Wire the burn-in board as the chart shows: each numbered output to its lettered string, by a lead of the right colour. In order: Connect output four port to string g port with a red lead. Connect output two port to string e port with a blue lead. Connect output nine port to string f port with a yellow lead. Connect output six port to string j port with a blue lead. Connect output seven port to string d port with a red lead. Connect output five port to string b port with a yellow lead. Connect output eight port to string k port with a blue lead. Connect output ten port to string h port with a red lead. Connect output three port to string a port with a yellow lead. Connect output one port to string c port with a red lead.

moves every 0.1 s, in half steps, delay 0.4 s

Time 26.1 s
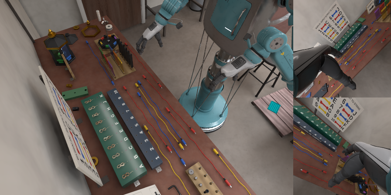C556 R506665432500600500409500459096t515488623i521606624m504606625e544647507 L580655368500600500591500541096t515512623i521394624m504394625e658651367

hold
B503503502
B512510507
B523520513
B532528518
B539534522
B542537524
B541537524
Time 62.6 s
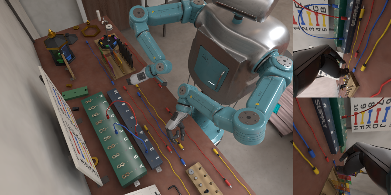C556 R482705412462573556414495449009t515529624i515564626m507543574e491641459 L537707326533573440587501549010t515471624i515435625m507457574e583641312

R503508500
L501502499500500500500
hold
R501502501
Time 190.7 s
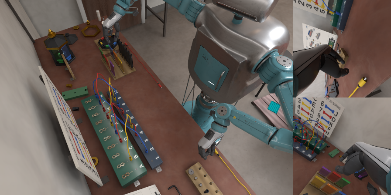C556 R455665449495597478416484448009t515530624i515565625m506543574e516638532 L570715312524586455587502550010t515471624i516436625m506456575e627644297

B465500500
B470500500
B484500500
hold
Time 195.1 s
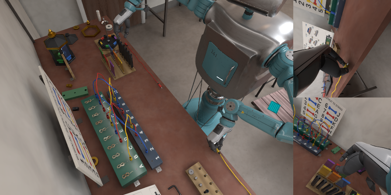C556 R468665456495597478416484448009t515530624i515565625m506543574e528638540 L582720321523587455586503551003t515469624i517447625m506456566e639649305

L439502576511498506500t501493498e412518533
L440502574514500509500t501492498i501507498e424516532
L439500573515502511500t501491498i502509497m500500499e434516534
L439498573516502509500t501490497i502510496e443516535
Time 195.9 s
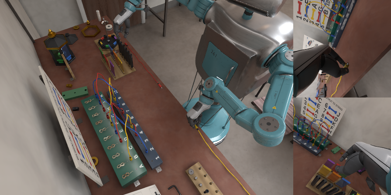C556 R468665457495597478416484448009t515530624i515565625m506543574e528638540 L558715350516592465586504551003t515469624i517447626m506456565e605653315

L435498569516502512500e459514542
L434496567516500512500e461514543
L430496565515500511500e462512545
L428500564514502509500e462510547
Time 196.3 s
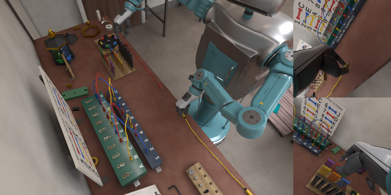C556 R468665457495597478416484448009t515530624i515565625m506543574e528638540 L545714366509597478586504552003t515469624i516447626m506455563e594656323

L427500562514502509500e463508549
L426498558514502509500e467508551
L422498556512502508500e469506555
L422500556509500508500e470510562
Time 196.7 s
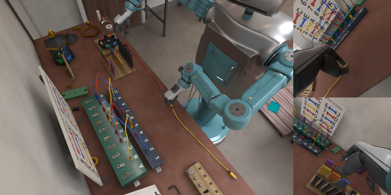C556 R468665457495597478416484448009t515530624i515565625m506543574e528638540 L529714381501599489585505552003t515469624i517447625m506455563e585659333

L423502558509500508500e475526568
L424504559509502508500e476524572
L426506561508502506500
L435510563505500503500
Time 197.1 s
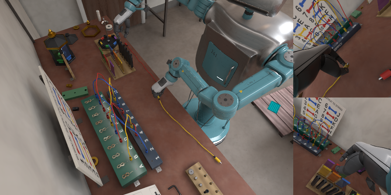C556 R468665456495597478416484448009t515530624i515565625m506543574e528638540 L513714394496600498585504552003t515469624i517447625m506455563e577660344

L448518565
L463524555501500501500
L478528536
L488524516
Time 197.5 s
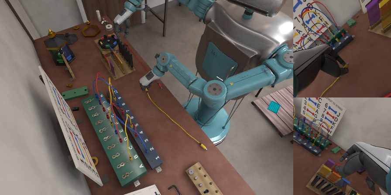C556 R468665456495597478416484448009t515530624i515565625m506543574e528638540 L497715407493600505585504552003t515469624i517447625m506455563e571664360

Lt501490497i501510496
Lt501493498i500506498
Lt501495499i501505499m500501501
Lm500501502
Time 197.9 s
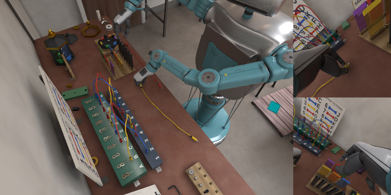C556 R468665457495597478416484448009t515530624i515565625m506543574e528638540 L490720417493600506585503552003t515469624i517447625m506455563e569665377

L500502500i501506498
Lt500496499i500504499
L500496500i500502499m500500501
L501484499t500501500i500496501m500501504
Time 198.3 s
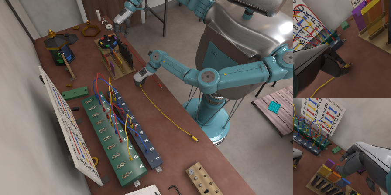C556 R468665457495597478416484448009t515530624i515565625m506543574e528638540 L489721417492600506585504552001t515467624i517448625m506455563e569665378

L503466495t500505501i499488501m500500506
L508446488t500507501i498485501m500500506e493472471
R502502496501500501500 L514434474499500499500m500500506e494466457
R506504489507502505500 L528438453493500495500m500500502e499468442
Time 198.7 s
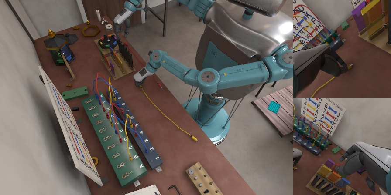C556 R468665457495597478416484448009t515530624i515565625m506543574e528638540 L489720417492600506585504552000t515464623i517452624m506456565e569665378

R511508482511502506500 L542448436489500491500m500500502
R514510477515502508500 L550462426485500486500
R514510474516502509500 L553472424482500486500
R517512474516504509500 L553478421482500486500e515470436
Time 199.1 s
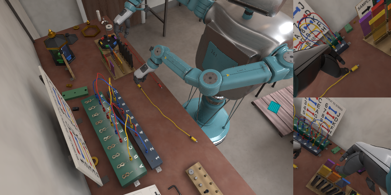C556 R468665456494598479416484448009t515530624i515565625m506543574e528638540 L492708413493600505585504552009t515470624i515437625m506456573e568661372

R517514474518504511500 L554482420481498485500e516454437
R517514471518504511500 L557484420481498485500e520460442
R519516470518504511500 L560488423481500485500e524474446
R523520469521502511500 L562490426478500485500e527482449
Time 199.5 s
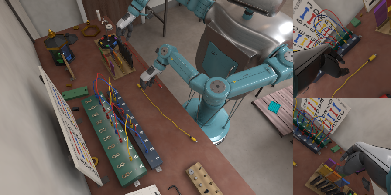C556 R471667452487599490416484448009t515530624i515565625m506543574e525636537 L503700397500600494586503552010t516471624i515436625m506456574e570656358

R527526468522502510500 L568494429478500485500e527474452
R532532466522504510500 L573498435478500485500e527460455
R537538467523502511500 L577502439478498485500e523446466
R542542466526502511500 L582506448478498485500e523436472
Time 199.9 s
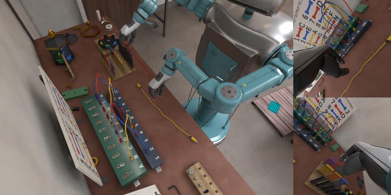C556 R474671446479598503416484449009t515530624i515565625m506543574e519633530 L516697380510598480586502552010t516471624i515436625m506456574e575648345

R543548464528502510500 L586512455477498486500e518432484
R547554463528502510500 L591516461478498487500e513434496
R552558465528502510500 L592520468478498487500e505458503
R554562465528500510500 L593524476478498487500e500486503
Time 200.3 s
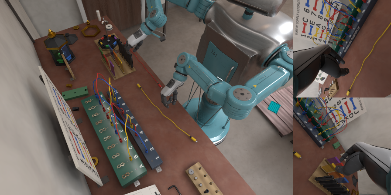C556 R481678440471594520416486447009t515530624i515565625m506543574e512630518 L532696366519592465586501552010t516471624i515436625m506456574e581641335

R553566463529500509500e488516369 L595528480478500487500e491492514
R554570465529500509500e501512360 L595530480478500487500e486498520
R551572468528500510500e515512361 L589536480478498487500e481518517
R544574471525500510500e524526374 L578546482480498486500
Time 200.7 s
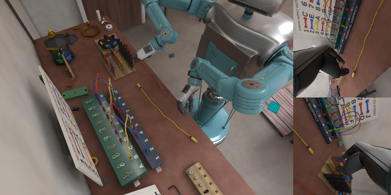C556 R492689433465585539416490446009t515530624i515565625m506543574e504629496 L552700358527583451586502552010t516471624i515436625m506456574e584628333

R532572479521500508500e527532398 L558550483482498489500
R516560491514500506500 L530550489488498492500
R504542496508498503500 L512540492492500494500
R500520500 L502520496e492512512
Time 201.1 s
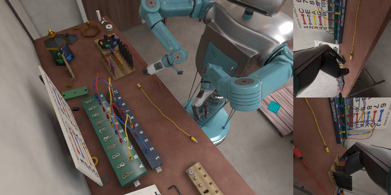C556 R502704426459572556417495445009t515530624i515565625m506543574e504633467 L571706354534572439586503551010t516471624i515436625m506456574e581629336

R500506500500500500500 L500506500
hold
hold
B503500500
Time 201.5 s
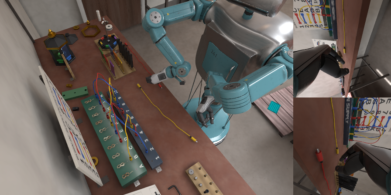C556 R505715425455564562417497444009t515530624i515565625m506543574e508640452 L577715351538564434586503552010t516471624i515436625m506456574e578639339

B514500500
B528500500
B537500500
B535500500
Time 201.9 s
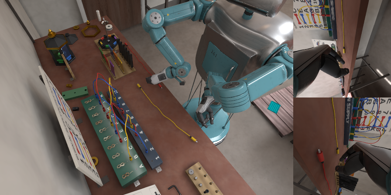C556 R505715425455564562417497444009t515530624i515565625m506543574e509640452 L577715351538564433586503551010t516471624i515436625m506456574e577639340

B522500500
hold
L505496503499500501500
hold
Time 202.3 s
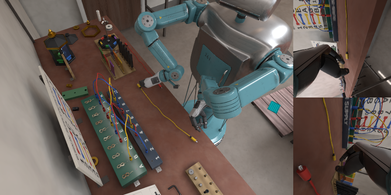C556 R494715418456564562417497444009t515530624i515565625m506543574e499640446 L566716344538565434586503551010t516471624i515436625m506456574e568639334

L499502499
hold
hold
hold
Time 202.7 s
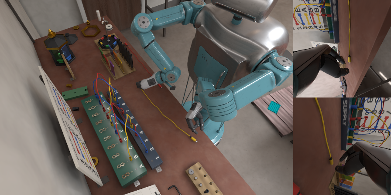C556 R492715416456564562417497444009t515530624i515565625m506543574e495640443 L564715343538564433586503552010t516471624i515436625m506456574e563639331

hold
R497504500 L492502491500494500500
R496506498 L483504483500486500500
R496506498500502500500 L480506480500484500500
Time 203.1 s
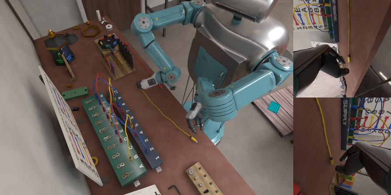C556 R492715416456564562417497444009t515530624i515565625m506543574e495640444 L564715343538564433586503552010t516471624i515436625m506456574e564639332

R496506498 L483506481500484500500
R496506501 L483506481500486500500
R496508501 L481506482500486500500
R496510498 L483510483500486500500
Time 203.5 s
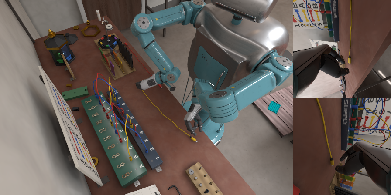C556 R491716416456564562417497444009t515530624i515565625m506543574e495641444 L562716340542564436582503557010t516471624i515436625m506456574e564639330

R496514498500502500500 L484514485500486500500
R497518500 L491518490
R499520499 L496520496
R500520500 L500520500
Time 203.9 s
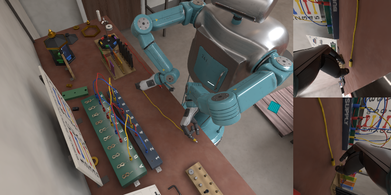C556 R490717416456564563417497445009t515530624i515565625m506543574e495642444 L558717337549564441575503566010t516471624i515436625m506456574e566639328

R500516500 L500516500
R500512500 L500512500
R500510500 L500510500
hold
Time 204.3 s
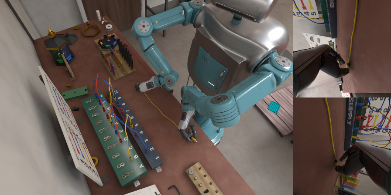C556 R490721416457564563416497446009t515530624i515565625m506543574e495644443 L556721335552564443572503569010t516471624i515436625m506456574e566642328

Lt501500500
Rt502499501
hold
hold
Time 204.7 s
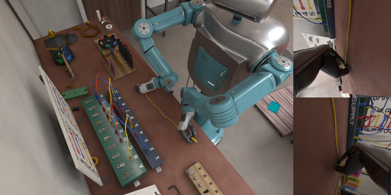C556 R490723416457564563416497446009t514530624i515565625m506543574e495647443 L556723335552564443572503569010t514471624i515436625m506456574e566644328

Rt502504500i500497500 Lt502496500i501505500
Rt501505500
Ri500496500 Lt502495500i501506500
Rt501505500i500496500 Lt501496500i500507499
Rt502505500 Lt501496500i501507499
Rt502505500i501495500 Lt501496500i501507499
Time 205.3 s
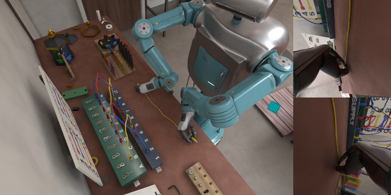C556 R490723416457564563416497446007t514531624i515563625m506543574e495647442 L556723335552564443572503569008t514470624i515437626m506456574e566644328

Rt501501500i500498500 Lt502497499i501504499
Rt502505498i501495498m500500499 Lt502494498i502508497m500500498
Rt502509497i501492497m500500497 Lt502491497i502510496m500500497
Rt502510497i501490497 Lm500500497
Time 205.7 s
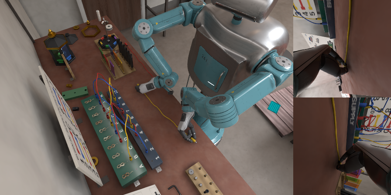C556 R490723416457564563416497446002t514535625i515561626m506543574e495647442 L556723335552564443572503569003t514467625i516441626m506456574e566644328

Rm500500497 Li501511497m500500497
Rm500500497 Lm500500497
Rm500500497 Lm500500497
Rm500500497
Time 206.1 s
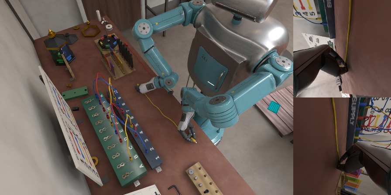C556 R490723416456564563416496446000t514537624i516560625m506543572e495647442 L556723335552564443572504569001t514465624i516442626m506456572e566644328

Lm500500497
R499494499499500499500t502511496i502489496m500500497 L497494500503500500500t502489497i502512496m500500497
R495474494496500496500m500500497 L490476498505500503500i502512495m500500497e508470488
R491450487489500491500t502510497i502490497m500500497 L482452492511500509500t501490497i502510496m500500497e518446478
R487430477482500486500t501507498i501494498m500500497 L473430481518500514500t501493498i501506498
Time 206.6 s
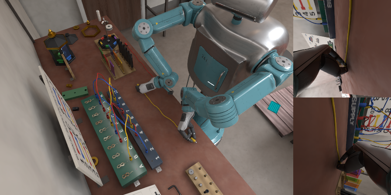C556 R490723416456564563416496446000t514537624i516560626m507544568e495647442 L556723335552564443572504569001t514466624i516443626m506456568e566644328

R488420465478500482500t501506499i500495499m500501499e489434542 L466418468523502517500t501494499i501505499
R488414457474500480500e493434544 L461416457526504520500t501493498i501506498m500500501
R489414451471502480500m500501501 L460416450527504524500t501492498i501508497m500500501
R490418450469502480500m500500502 L459418445527504524500t501493498i501507498m500499500
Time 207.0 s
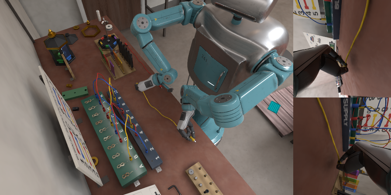C556 R489717414460570559416498446000t514536624i516559625m507544565e494642445 L553717334548570447572503569002t515466624i516443625m507456564e567638326

R490422450469502480500i501493498 L459422445528504523500t501495498i501506498
R490426450469502480500 L459426445530506524500m500500501
R490430447469502480500 L458430444528506526500e591488467
R493436444469502480500e501482516 L458434444528504526500e575498476
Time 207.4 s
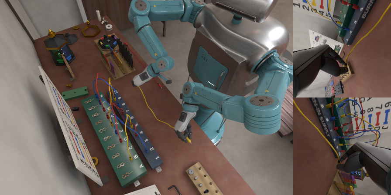C556 R487699404471585544415499447001t514537625i515560626m507545564e492629455 L545699325535585461573501568002t515466624i516443626m507456565e584622314

R496442442467502481500 L456442445530504524500e561508481
R499448439467502481500 L455448446530504524500e546510486
R501456438467502481500 L455456446528506523500t501492498i501506498
R501462435467502481500 L453464448528506523500t500494499i500505499
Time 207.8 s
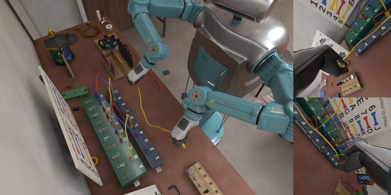C556 R485684391486596523415500448001t514536625i516560626m507544566e491624462 L535684314517596479576500565002t515467624i516443626m507455565e605617305

R503470431467502481500t500508497i501492497 L452472449530504524500t501493498i501506498
R506478428467502481500t501509497i502491497m500500499 L448478450530504524500t501493498i501508497
R509488425467504481500t501510497i502490497m500501498 L446486452530504524500t501491498i502509497m500500499
R509498423466504482500t501511496i502489496 L446494454530504524500t501490497i501510497m500500498
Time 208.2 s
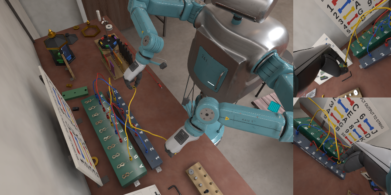C556 R486673377500600500414500449001t514536625i516560626m507544566e492623463 L525673303500600501578499562002t515466624i516443626m507455565e615619301

R509510420466502482500t501512496i501488496m500500498e502532469 L446506460530504522500t501489497i501510497
R512528417467502484500m500500499 L442522468530504522500t501488496i502512496
R512548420470502484500i502488496 L446538481527504521500
R510570430474502486500 L452556494522502518500
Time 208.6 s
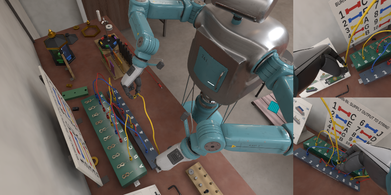C556 R488669361514596476413501451000t514537624i516559626m507545564e492627458 L513669293483596523580499559002t515466624i516443625m507455565e615624300

R508584440478500490500 L458568508518500514500m500500499
R509594449483500493500e513568470 L465574518514500509500e473546508
R510596457488500495500e517564471 L470576521511500509500t502491497i501510496e475544509
R509594462489500497500e520564471 L473578521509500508500t501494499i500507498
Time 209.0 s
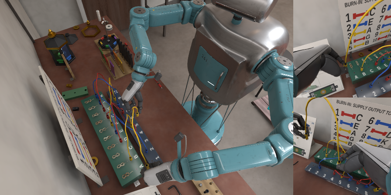C556 R491676343525586455412501452000t514537624i516559625m507545563e492636450 L501674288471585543582499557001t514465624i517443626m507455564e606634300

R506584471492500497500e521558476 L479570519507500505500t502495499i500505498m500500501
R505568482e518544484 L488558513m500500502
R503544492e512526489 L495540507501498501500
R503522497t502509497i501492497e506512498 L498520504m500500502
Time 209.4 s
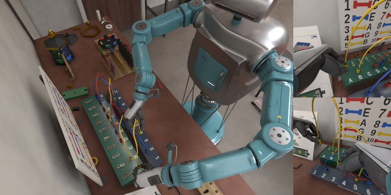C556 R493695332530579446412501452000t514537624i516559625m507545563e495651443 L493690292465578552583500556001t514466624i516443626m507455563e600644302

R500504500499502501500t502506499i501495499
R501500501m500500501
Rm500499502
hold
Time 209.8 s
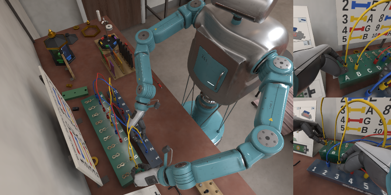C556 R494707328531577444412501452000t514537624i516559625m507545563e499660439 L491701294464576553582499557002t515466624i516443626m507455564e597652304

Rt500506498i500493498 Lt500494498i501506498
R497500500t500507498 Lt500493498i501507498
R497502500503500503500
L500506500499500501500m500500499
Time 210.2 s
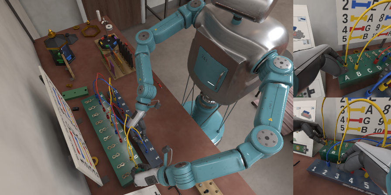C556 R494707328530577443412500453001t515537625i516560626m507544564e499661439 L491701294463576553582500557002t515466624i516443625m507455565e597652304

R500506500502500506500 L499512499496500504500
R500508500 L499514499
R500510500 L500512500499500501500
R500510500 L500510500
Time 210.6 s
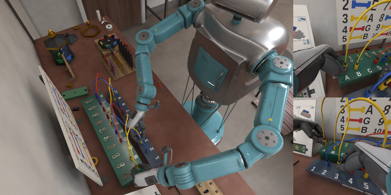C556 R494708328530578444412499453000t515537625i516560626m507544565e499660439 L491701294463576553582500557002t514466624i516443626m507455565e597652304

R500510500i501492497 L500508500
R500510500m500501499 L500510500
R499510501t501509497i502491497 L500512500
R499512501t500511496i501490497 L500512500t501491497i501509497m500500499
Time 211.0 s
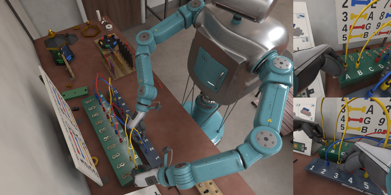C556 R494709328528579445412498453000t515537625i516560626m507544565e500661439 L491704294462577552582502557002t514466624i516443626m507455565e597654304

Rt500512496i502489497m500500499 L500512500t501490497i502510497
R499510499t500513495i502487496 Lt501489496i502511496
Rt500514495i503485495 Lt500487496i502513495m500500499
R500510500 Lt500486496i502514495
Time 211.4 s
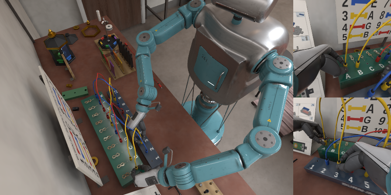C556 R494710328528578444412498453000t516537625i516559625m507545564e500662439 L491704294462577552582503557002t515466624i516443626m507455565e597655304

Rm500500499
hold
hold
R499514501 L501514501
